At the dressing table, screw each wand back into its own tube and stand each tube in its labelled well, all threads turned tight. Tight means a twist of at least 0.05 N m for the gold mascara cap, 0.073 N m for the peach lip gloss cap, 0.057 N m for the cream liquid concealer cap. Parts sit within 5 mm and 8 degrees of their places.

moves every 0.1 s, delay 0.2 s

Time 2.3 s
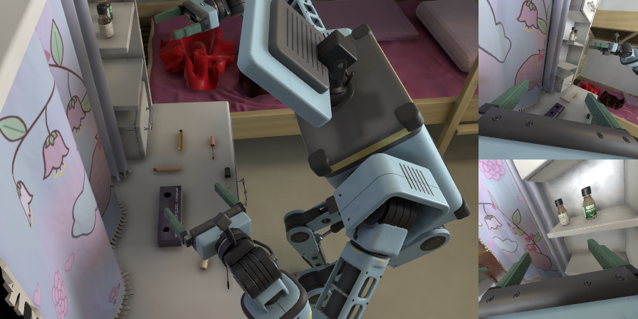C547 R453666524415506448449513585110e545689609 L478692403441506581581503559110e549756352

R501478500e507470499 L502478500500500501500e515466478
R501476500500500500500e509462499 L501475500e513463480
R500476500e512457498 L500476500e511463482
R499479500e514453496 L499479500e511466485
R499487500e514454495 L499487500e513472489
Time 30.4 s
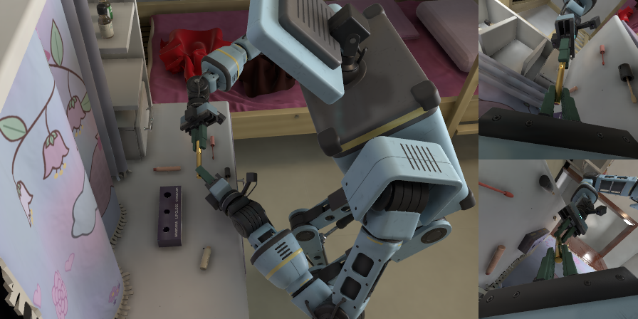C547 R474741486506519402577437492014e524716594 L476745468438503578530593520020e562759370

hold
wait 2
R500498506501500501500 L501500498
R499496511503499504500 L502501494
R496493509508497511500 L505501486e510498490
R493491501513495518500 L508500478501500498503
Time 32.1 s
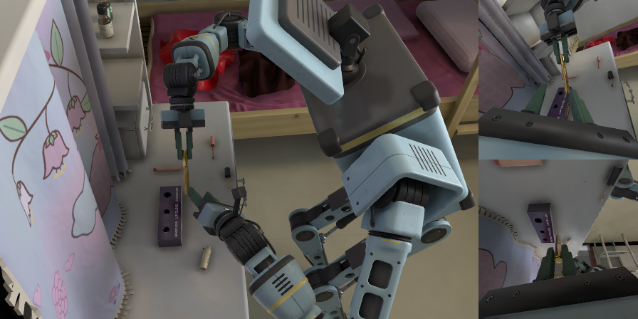C547 R466728462504581442593518532014e490693561 L476725431447526581575558530047e560728336

R492491461522476516500 L495465469500498477500
R493493461522476515500 L495466469498497478500
R493495461522475514500 L496468470497496479500
R493498463522476512500 L496472472497496481503
R494502470519481509500 L498478477498497485500
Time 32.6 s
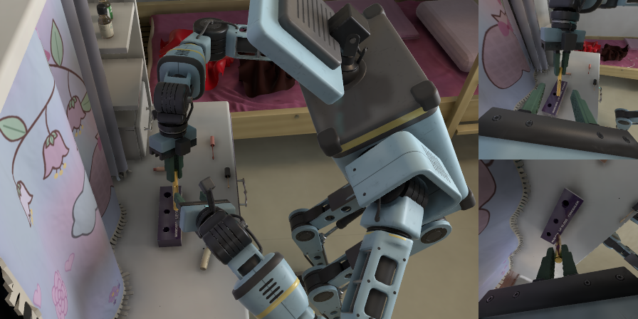C547 R461724438492598483556518581014e483678522 L474704412461548579592518535051e552712331

R495505477515486506500 L499484483498498489500
R497508487510490504500 L499490489498498493500
R499509494506494503500 L498495494499499496500
R500507498 L499498497499499498500
R500504499501499500500
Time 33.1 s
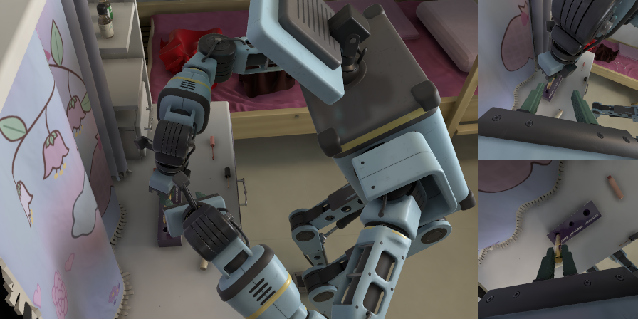C547 R459727427482598506532501595014e488675499 L473696404468557576592501539054e548705330

L500500500500500500500
hold
hold
hold
hold
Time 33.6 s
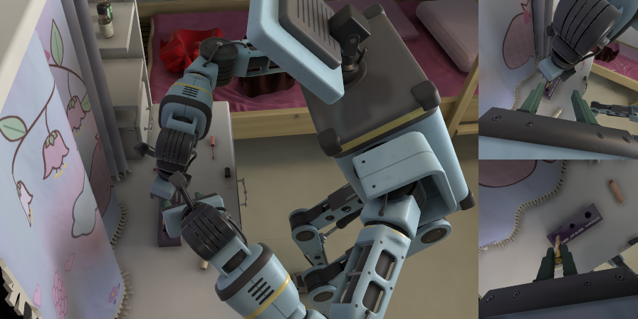C547 R459728427482598506532500595014e489675498 L473695403468557576592500539054e548705330

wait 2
R500506498
R500512497500500501500
R500513497
R500511498
R501508499
R501505499
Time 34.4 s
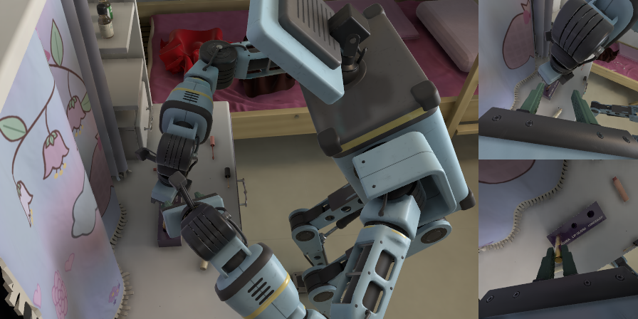C547 R459732426481598506532500595014e489678497 L473696403468557576592500539054e548705330

R501503499
R501503500
R500502500499500498500
R498501500498500496500
R497501501498500496500
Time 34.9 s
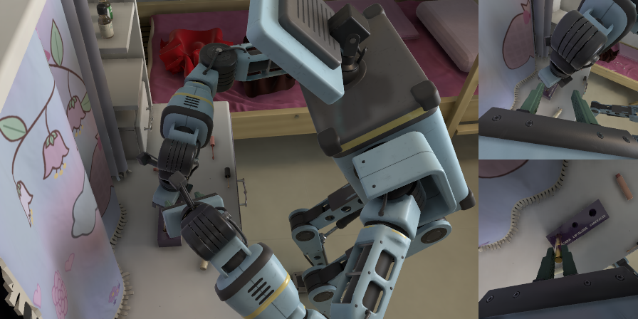C547 R459735426481598507532500595014e489679497 L473695403468557576592500539054e548705330

R497501501498500496500
R497501501499500496500
R497501500499500496500
R497502501498500496500
R497502501498500496500
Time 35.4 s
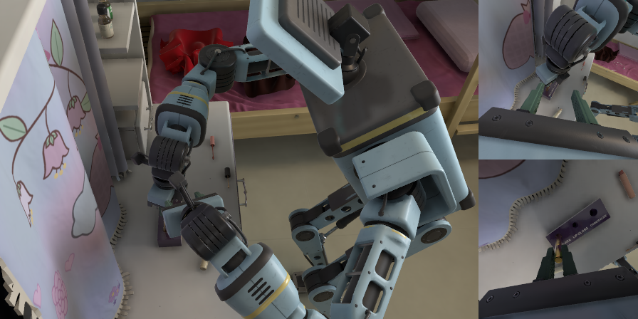C547 R458735426488599504532500595014e488680497 L473695403468557576592500539054e548705330

R496502501498500496500
R496504500499500496500
R498507500499500497500
R499509500499500498500
R499508500
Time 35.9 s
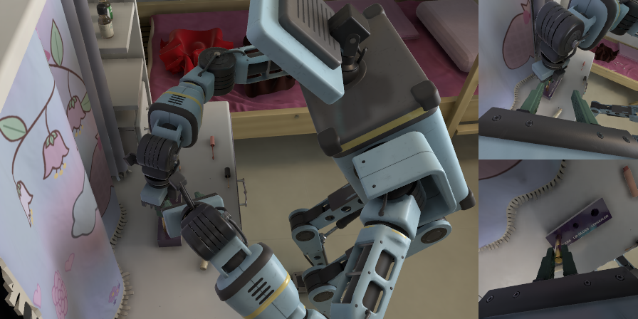C547 R456737427496600502532499595014e489683497 L473695403468557576592500539054e548705330

R500507500
R500505500
hold
hold
R500502500500500500520
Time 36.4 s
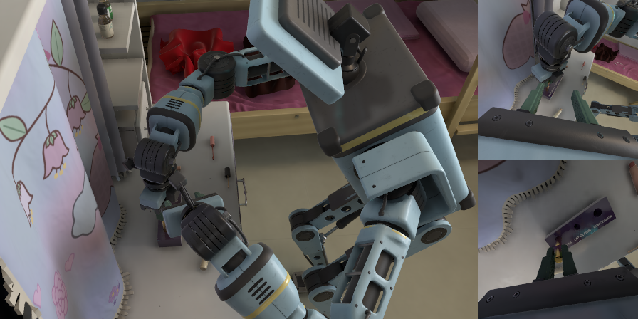C547 R456740427497600501532500595014e488684497 L473695403468557576592500539054e548705330

hold
hold
R500500500
hold
hold
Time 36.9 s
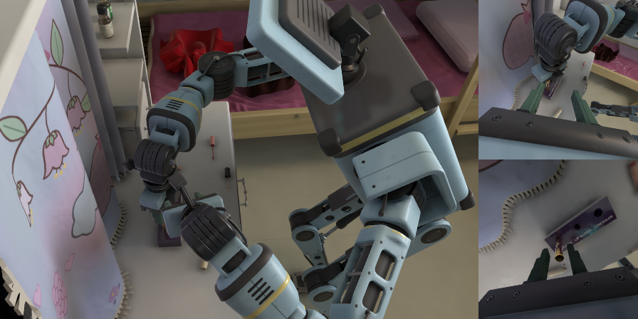C547 R456741427497600501531500595034e488685497 L473695403468557576592500539054e548705330

R500499500
R500493500
R500485500499499499500 L500500501500499499500
R503476503494496497500 L499503506500497497500
R507470507488491495503 L499507514499495494500
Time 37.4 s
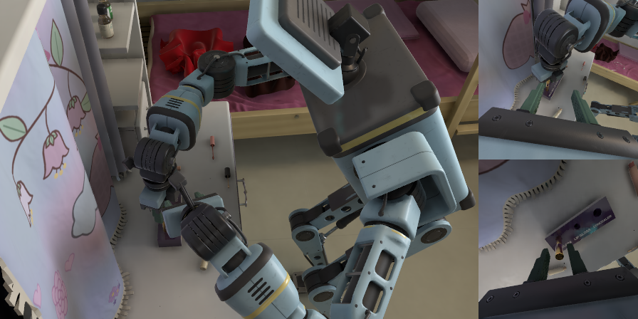C547 R456737427498600501531500595034e488683497 L473695403468557575592500540054e548705330

R513475516481485493500 L498512524499492490500
R519484524475481492500 L497516533498489487500
R521491531471479493500 L496518541497486486500
R522494536470478496503 L496519548497484485500
R522497541470479500500 L496520550496483486500
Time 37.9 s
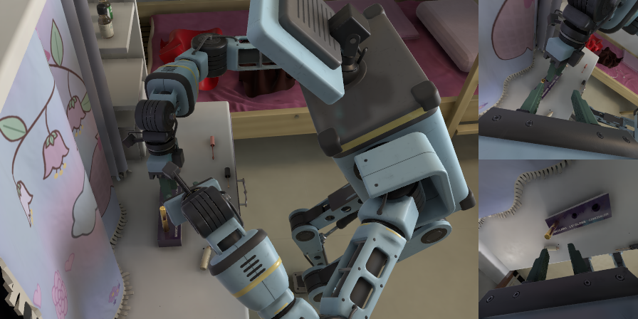C547 R463726437514593465505534594037e482688527 L471703418468565568582483555054e539705336

R521499544470480504503 L496520551495483488500
R519501548471481508500 L496519550495483490500
R518502551473482512500 L496519550494483492500
R517504554475483516500e544523563 L496520550493482494500
R516505555478485519504 L496521550493481496500
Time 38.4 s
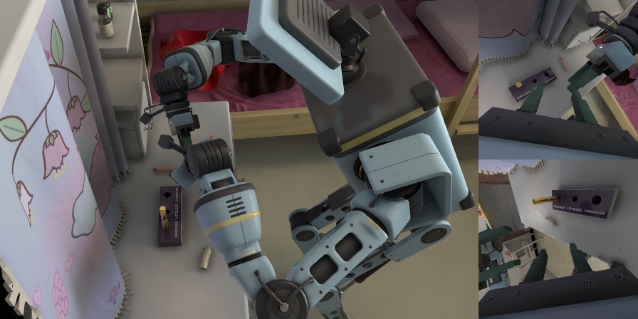C547 R474725465525563427464576554043e495708567 L468715449464579549553474581054e518705355

R513507557481486523500 L495521548493481499500
R511509557484487526500 L495522546492482502500
R509511556487488527500 L494524543492481505500
R508512556490488529505 L494525541493481507500
R506515555493487531500 L494526536494482509500
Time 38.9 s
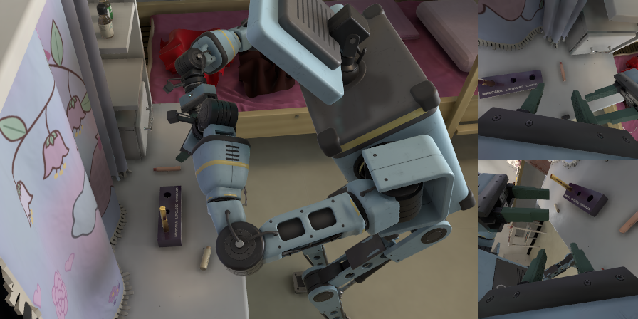C547 R480730494519550415426564520047e523711595 L465727472452584524525486596054e504704386

R504517552496487532500 L493527532494483510500e498499551
R502520546499489530500 L493527525495485510500e500494543
R501522537501490527500 L494525516496489509500e500490532
R501521524501492521500 L495521508498493506500e501496520
R500518512501494514500 L496514503499496504500e502502510
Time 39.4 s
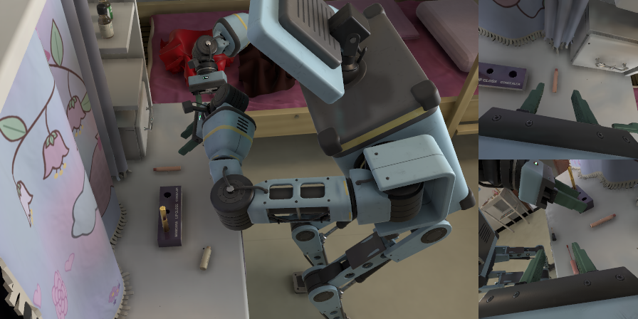C547 R482739520509553415401514499052e541699607 L461741487434575499497499600054e502702411

R499513504501497507500 L498508501500498502500
R500507500501499503500 L499504500
L500502500
L500501500
R500500500
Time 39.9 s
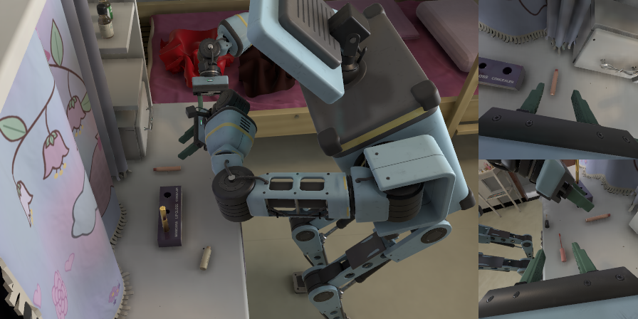C547 R482745523506555417400500493052e543698608 L460746488431573495493500600054e502703414

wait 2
R500503499 L499503499500500500497
R500507497500500500488 L497507499500500500488
R499513495 L494513498500499500500
R499519494500500500479 L492519497500499500488
R500524492 L490524497500499500500
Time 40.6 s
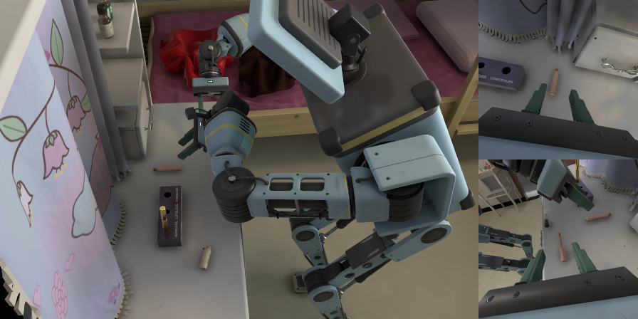C547 R482747522506555417400500493043e542700607 L459748488431573495493500600042e503704414

R500526491 L488526497
R500523492 L491525498
R500517494500500500500 L493519499500500500500
R501512496 L496513500
R501508497 L497508500
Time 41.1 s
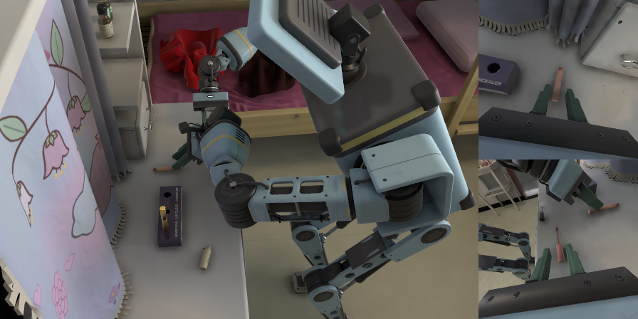C547 R481760518506555417400500493029e540709604 L453761486432573494491500600029e505710415

R500504499 L499504501
L499502500
R500500500 L500501500
hold
hold
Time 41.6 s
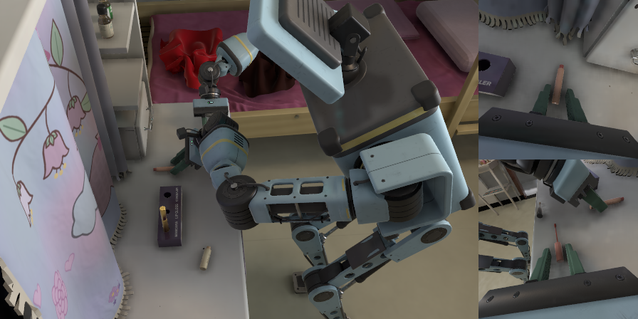C547 R481763517506555417400500493029e540710604 L452764486431573494491500600029e505712415

hold
hold
R500501500500500500495 L500500500500500500470
R500502500500500500471
hold
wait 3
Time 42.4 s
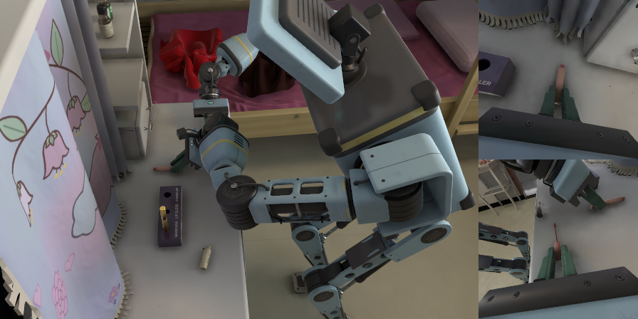C547 R481763517506555417400500493012e540710603 L452764486431573494491500600013e505712415

hold
R500499500 L500493500500500499500
R500498500 L500487500500502498500
R500494500 L503483502500511493500
R500488501 L508483504500520486500
R499481504499500499500 L511484505502528482500
R499475510499501498500 L514485506504533482500
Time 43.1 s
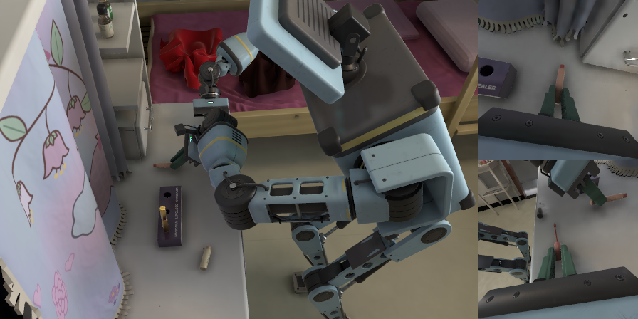C547 R481761517506555417400500493012e540709604 L453758487437578501502500600013e503707410

R497471519499501497500 L518486507506536485500
R496469525500502495500 L520485507508537487500
R494469529501502493500 L520485507511538491500
R493471529502502491500 L521485506514539495500
R492475525504502490500 L522484505517539499500
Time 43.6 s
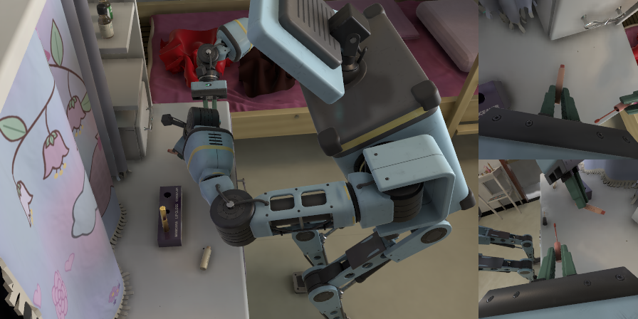C547 R480746526507554416400506496012e543698607 L462750491475588539560482578013e503705396

R492480518505502490500 L522484504518538503500
R494487505504502492500 L519485503517533505500
R496493495503501495500 L515487502514527506500
R498497492 L510490501511519506500
R500500494500500499500 L506494501507512504500
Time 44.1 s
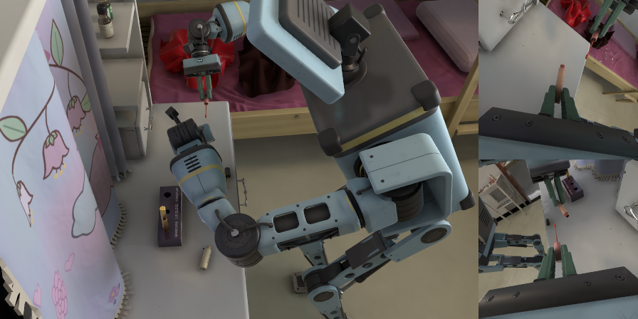C547 R476735535513558420403523501012e540698607 L473741493509572569594471517013e506713389

R500501497 L503497501503506502500
R500500498 L502499501501503501500
R500500499 L501500500
hold
hold
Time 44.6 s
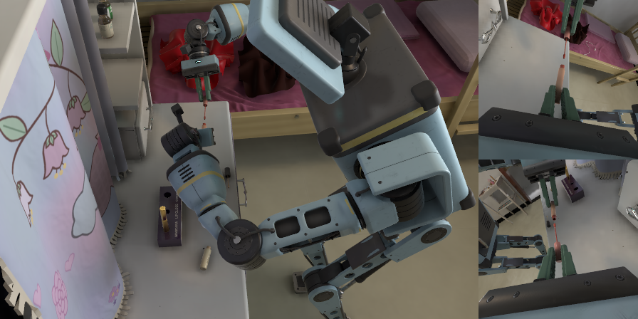C547 R476735533514558420403524501012e540699606 L476739493517566573597476499013e507715389

hold
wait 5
R502501494501503500500
R503502489501505500500
R503501490
R501501492
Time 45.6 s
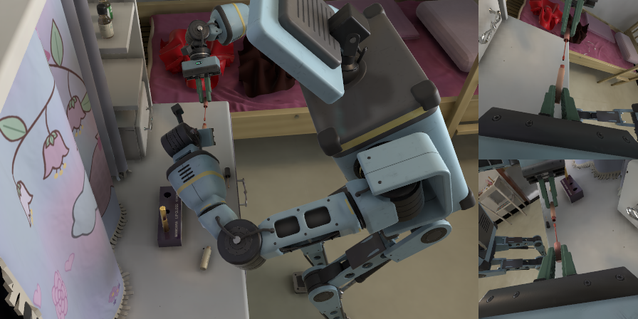C547 R477735530510559420403524505012e541698607 L476739493517566573597476499013e507715389

R500501493
R499500495
hold
R500500499
hold
